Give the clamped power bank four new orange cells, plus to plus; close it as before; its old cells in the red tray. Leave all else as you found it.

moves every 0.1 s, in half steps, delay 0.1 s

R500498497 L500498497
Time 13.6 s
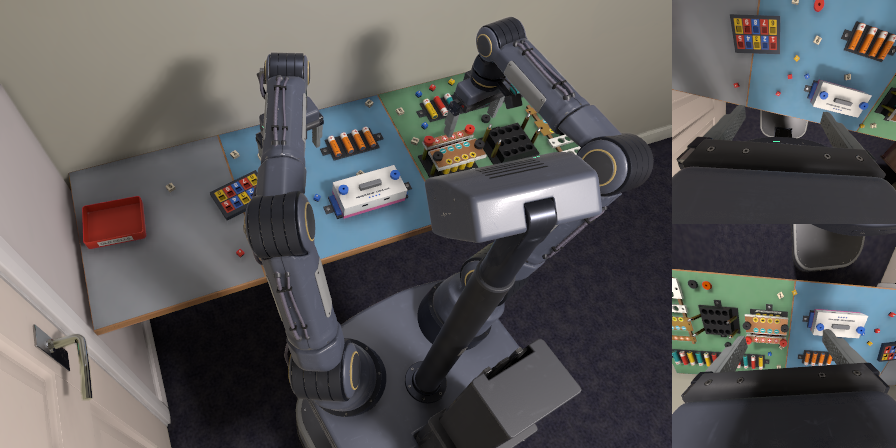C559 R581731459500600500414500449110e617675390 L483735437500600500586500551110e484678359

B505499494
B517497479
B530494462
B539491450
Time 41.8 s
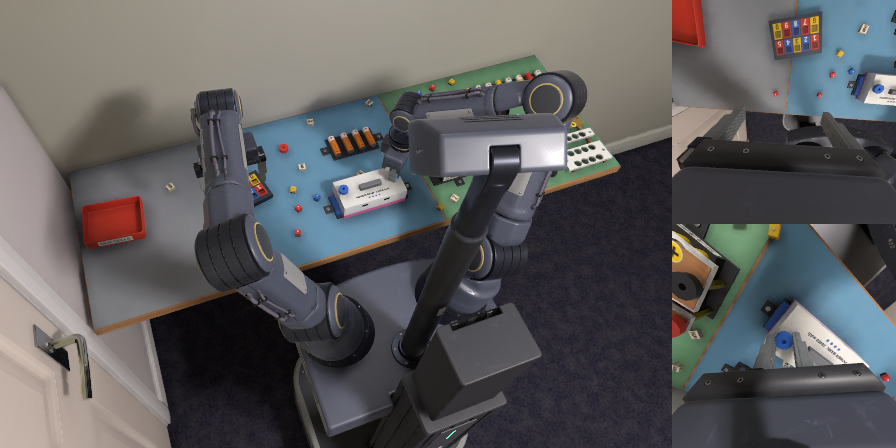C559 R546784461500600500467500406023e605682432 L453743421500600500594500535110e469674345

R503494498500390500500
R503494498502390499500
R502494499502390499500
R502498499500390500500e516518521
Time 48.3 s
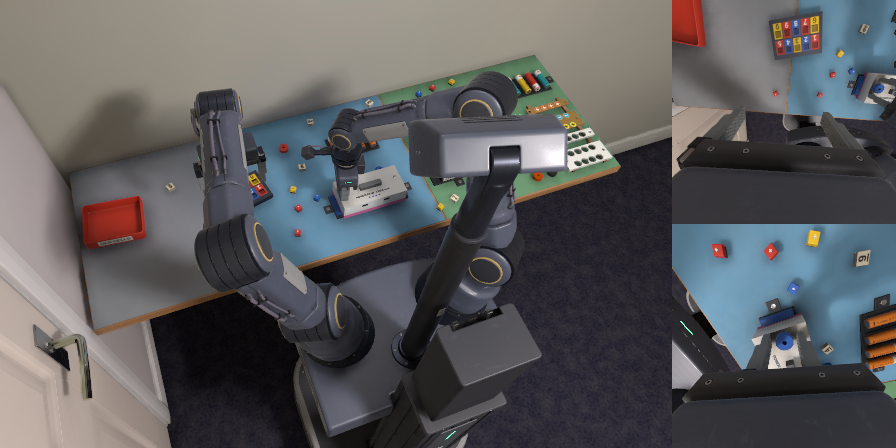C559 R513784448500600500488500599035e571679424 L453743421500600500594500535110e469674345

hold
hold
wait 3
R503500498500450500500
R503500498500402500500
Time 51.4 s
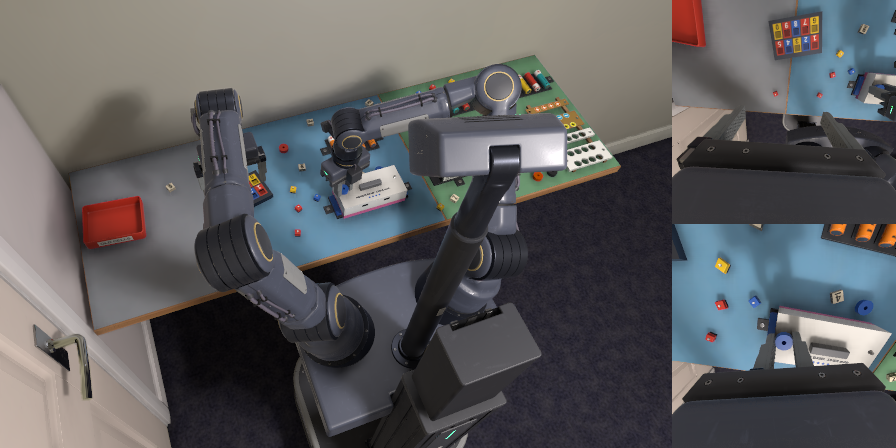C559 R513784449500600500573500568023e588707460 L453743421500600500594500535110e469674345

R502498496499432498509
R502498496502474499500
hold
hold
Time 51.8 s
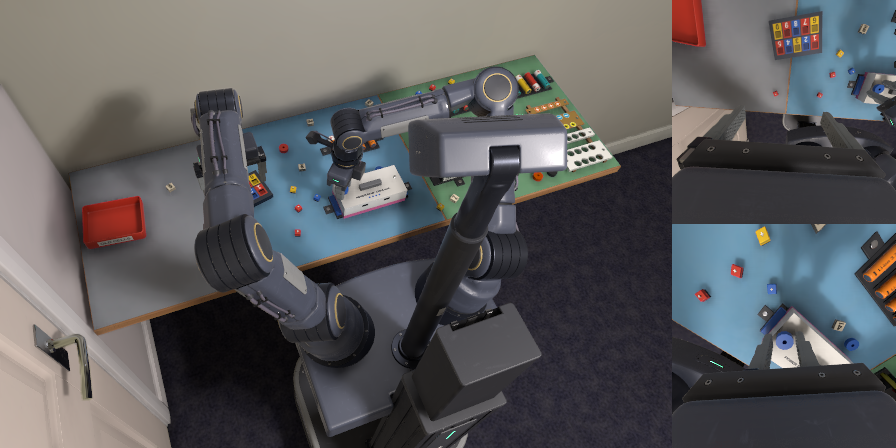C559 R513784448500600501539499592032e588712463 L453743421500600500594500535110e469675345

hold
hold
hold
R502500499498550501500
R502500499498600501500
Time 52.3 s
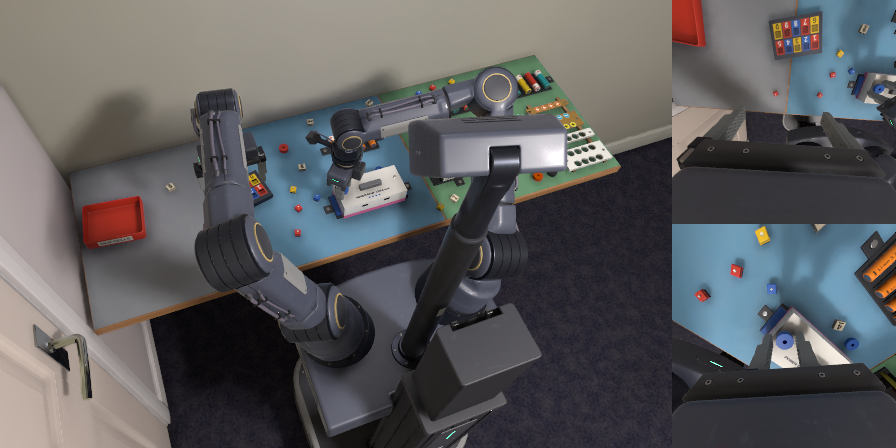C559 R513784448500600500551500586032e588710463 L453743421500600500594500535110e469675345

R502500499500618500500e497468480
R502498499500618500500
R502498499500618500500
R502498499500620500500e492468476
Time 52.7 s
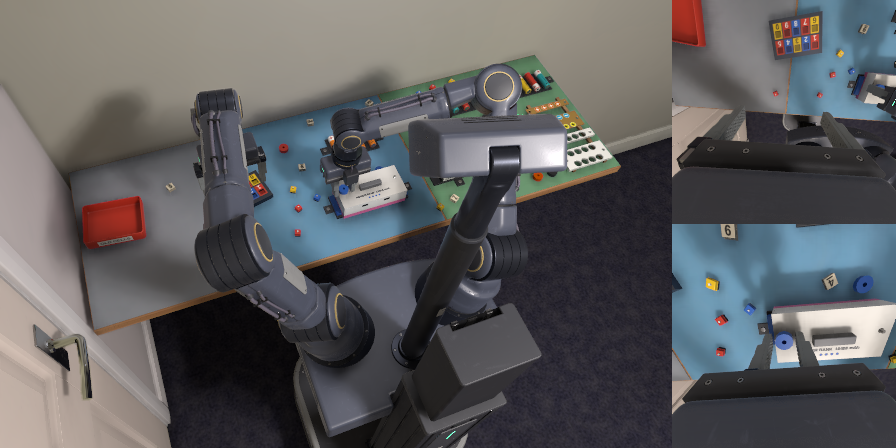C559 R513784448500600500597500525032e588705459 L453743421500600500594500535110e469675345

R502498499500616500500
R502500499500620500500
R502500499500620500500
R502498499500620500500e491474474
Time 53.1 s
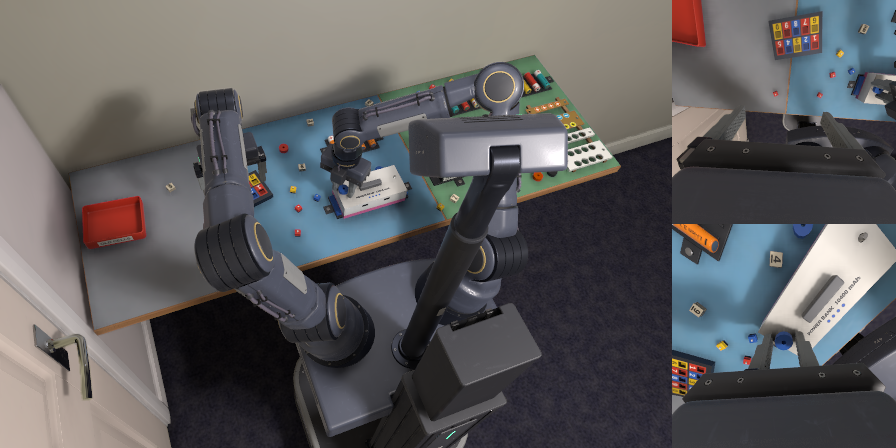C559 R513785448500600500581500441032e586698453 L453743421500600500594500535110e469674345

R502498499500618500500
R502498499500618500500
R502498499502618499500
R502498499500620500500e486480475
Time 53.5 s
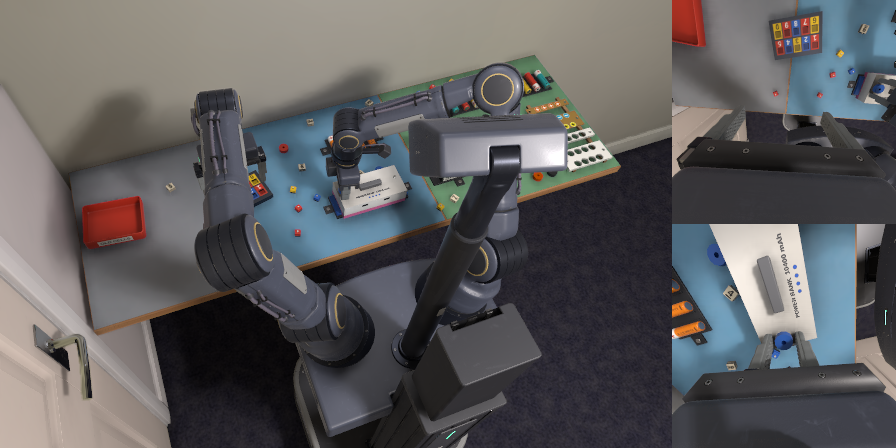C559 R513784448500600500505500400032e584692447 L453743421500600500594500535110e469674345

R502498499500618500500
R502500499500616500500
R500498497500618500500
R502498499500616500500
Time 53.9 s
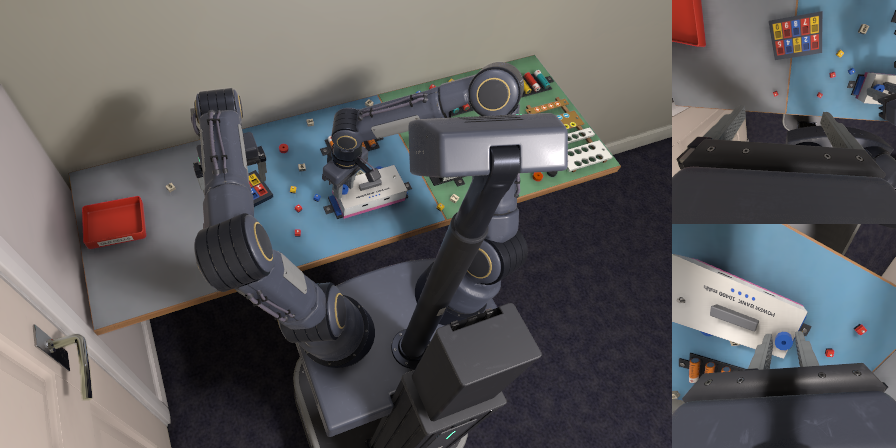C559 R513784448500600500426500433032e581687441 L453743421500600500594500535110e469674345

R502498499500618500500e486486475
R502498499500616500500
R502498499500620500500
R502500499500618500500
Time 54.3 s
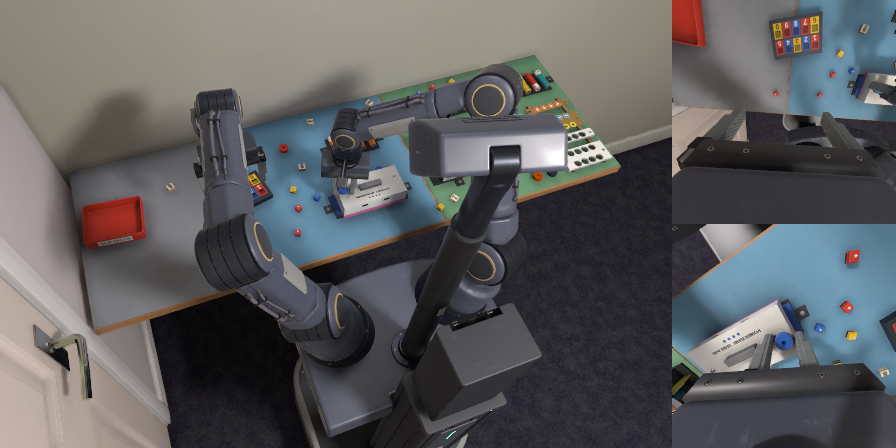C559 R513784448500600500401500515032e577683435 L453743421500600500594500535110e469674345

R502500499502618499500
R502498499502618499500e485490474
R502498499501620502500
R502500499501610502478
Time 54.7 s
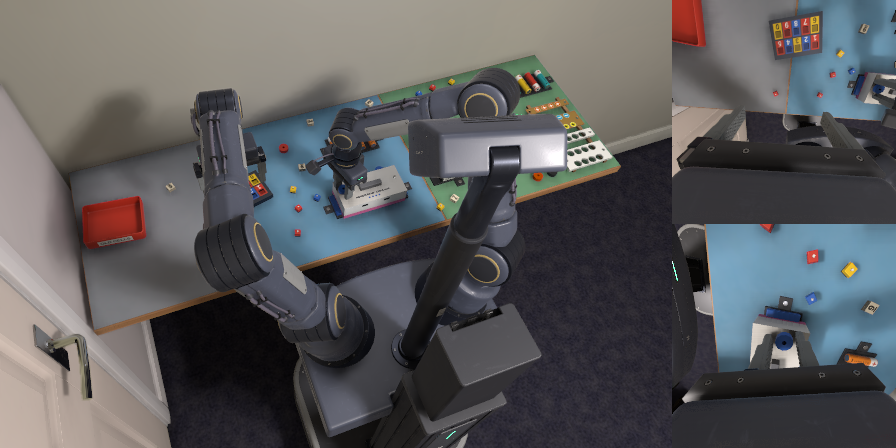C559 R513784448500600500459500591032e573680427 L453743421500600500594500535110e469674345

R502498499500568500500
R502498499500524500500
hold
hold
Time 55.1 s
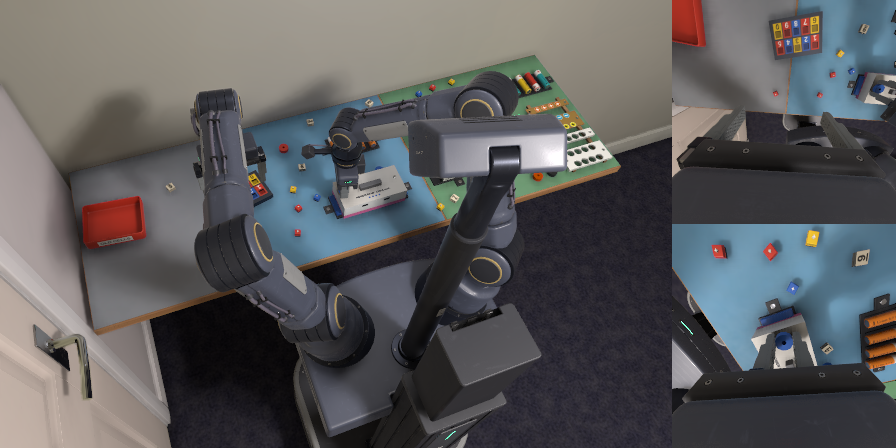C559 R513784448500600500489500599024e571679425 L453743421500600500594500535110e469674345

hold
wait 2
R503500498500450500500
R503500498500400500500
R502500499500380500500
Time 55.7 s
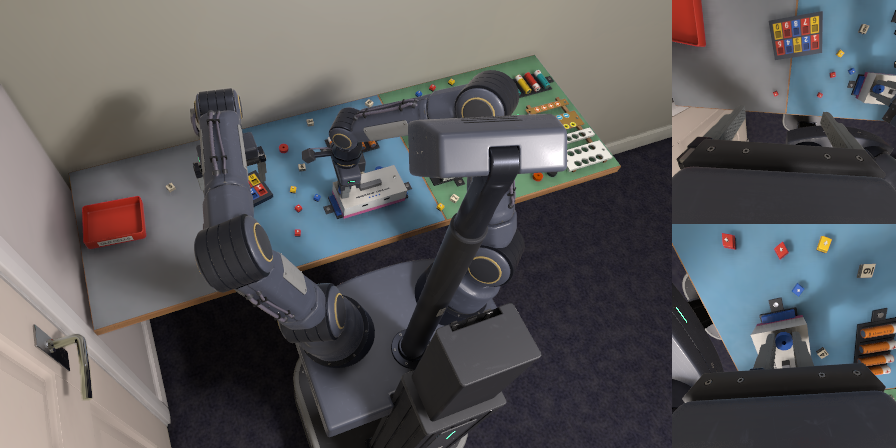C559 R513784448500600500465500594023e572679426 L453743421500600500594500535110e469674345

R502500499500380500500
R502500499500382500500e519514536
R502500499500382500500
R502500499500380500500
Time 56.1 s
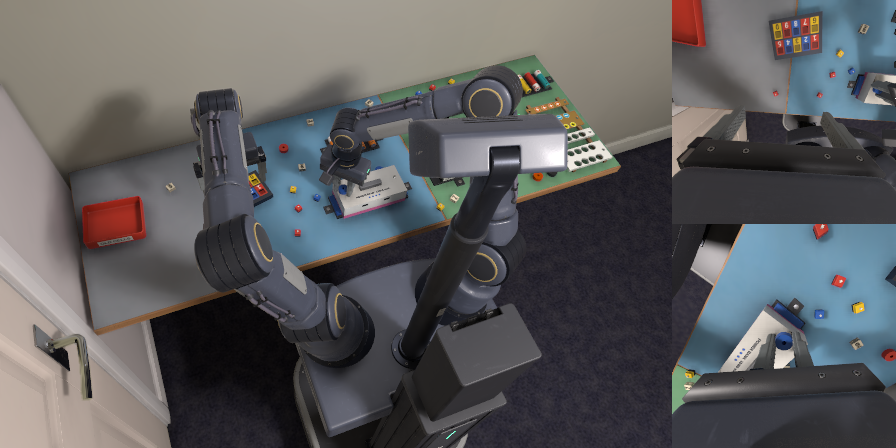C559 R513784448500600500405500531023e576682432 L453743421500600500594500535110e469674345

R502500499500384500500
R502500499500382500500
R500498500500380500500
R500498500500382500500e515524534
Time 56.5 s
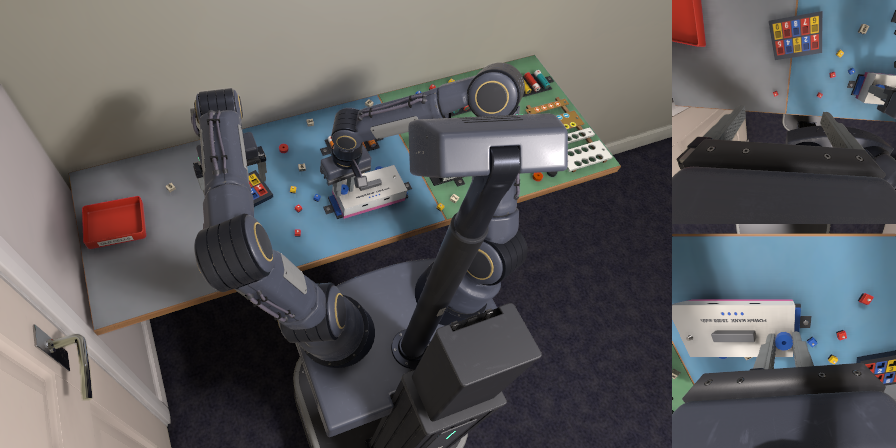C559 R513784448500600500415500447023e579685438 L453743421500600500594500535110e469674345

R500498500500382500500
R500498500500382500500
R499498498500382500500
R499498498500382500500
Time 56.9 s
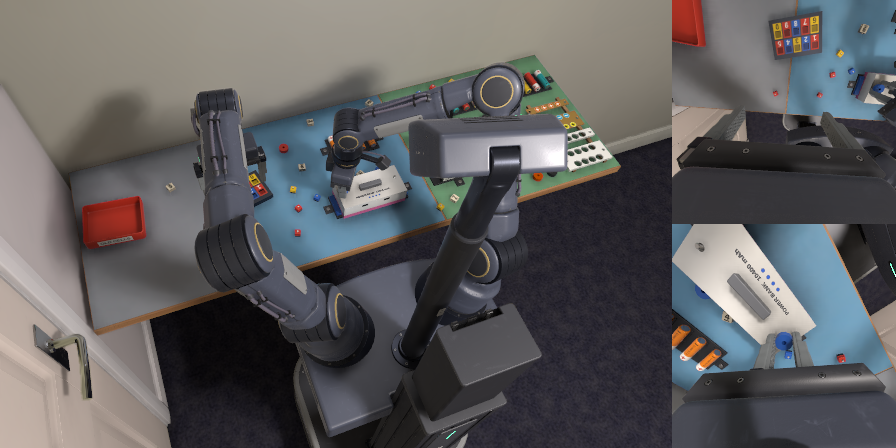C559 R513784448500600500488500401023e583690444 L453743421500600500594500535110e469675345

R499498498500380500500e510530533
R500498497500382500500
R500498497500380500500
R500498497499384498500
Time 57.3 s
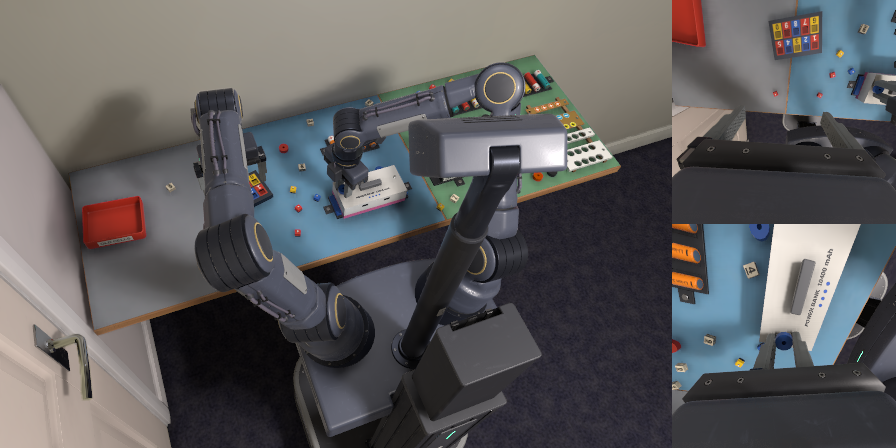C559 R513784448500600500569500428023e586695451 L453743421500600500594500535110e469675345

R500498497499382498500e506534531
R500498497500382500500
R500498497500382500500
R500498497500380500500e503538528
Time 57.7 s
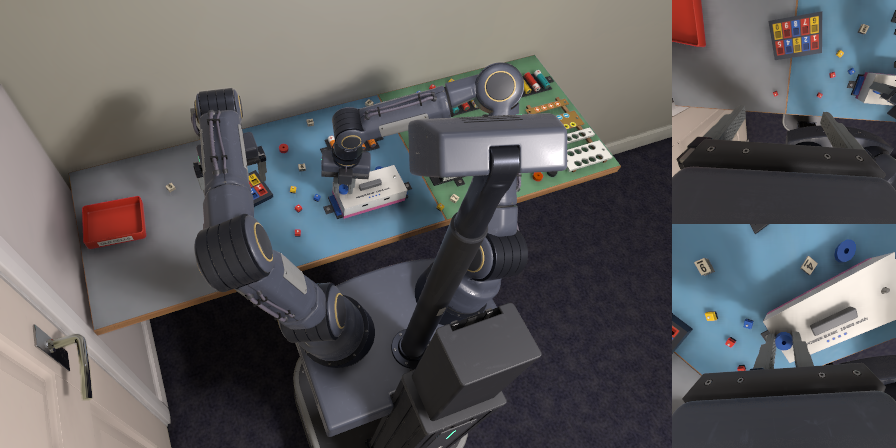C559 R513784449500600500600500507023e587701456 L453743421500600500594500535110e469674345

R502498496500380500500
R502498496502380499500
R502498496502390499510e498534521
R502498496502432499509
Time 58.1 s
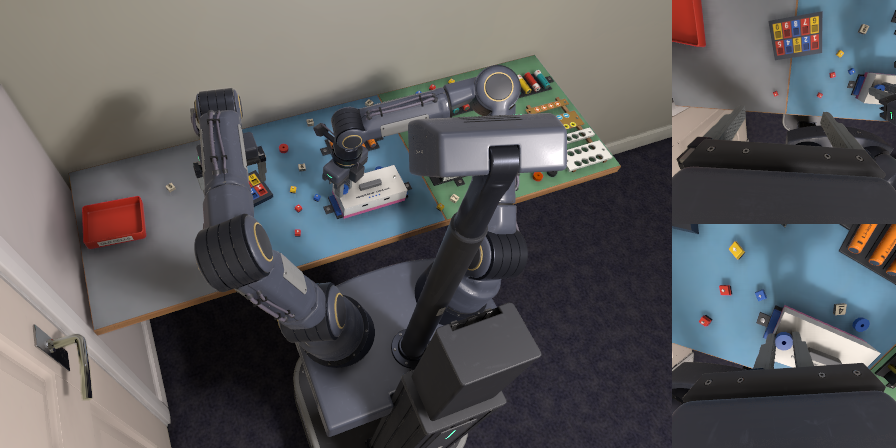C559 R513784448500600500557500582023e589709462 L453743421500600500594500535110e469674345

R503498498500474500500
hold
hold
R502500499502502499500
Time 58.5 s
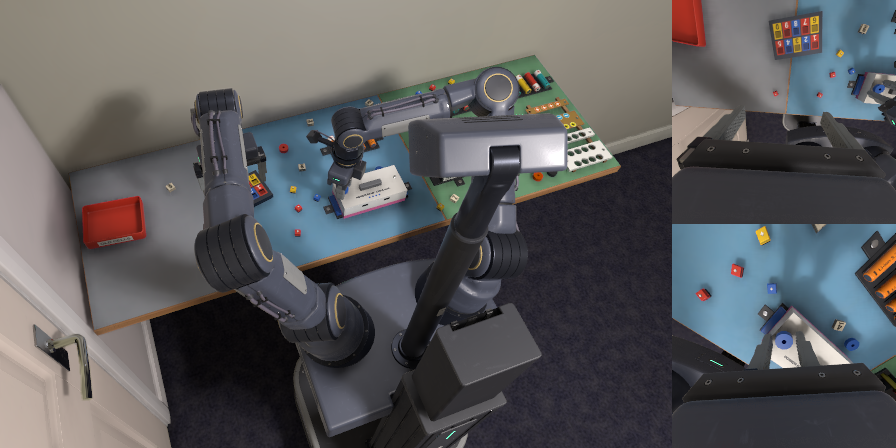C559 R513784448500600500539501592033e589712464 L453743421500600500594500535110e469674345

hold
hold
hold
R502500499500548500500
